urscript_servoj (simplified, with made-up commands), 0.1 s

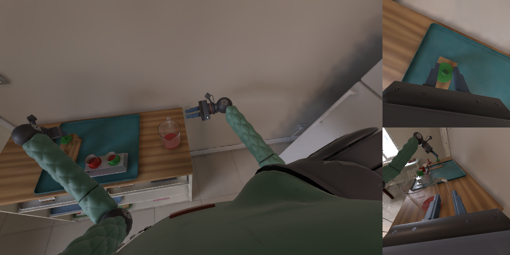R joints -2 27 -2 104 97 -67 108, 661 -248 142, 31 92 -25, 95 -32 -1, 28. L joints 18 -5 25 100 5 -85 152, 814 416 125, 56 -4 -83, -7 -100 0, 32. Torso joints 916. Base. Camera 128 -32 825, 53 -23 -82, -41 -91 0
right: servoj([-0.0271, 0.4732, -0.0286, 1.8155, 1.6972, -1.1749, 1.8866])
right: rq_move(189)
left: servoj([0.3226, -0.0812, 0.4328, 1.7529, 0.0823, -1.4858, 2.6446])
left: rq_move(180)
set_torso([0.916])
set_base([0.000, 0.000, 0.0000])

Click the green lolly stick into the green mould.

left: servoj([0.3142, -0.0854, 0.4370, 1.7307, 0.0837, -1.4543, 2.6370])
set_base([0.000, 0.000, -0.0001])
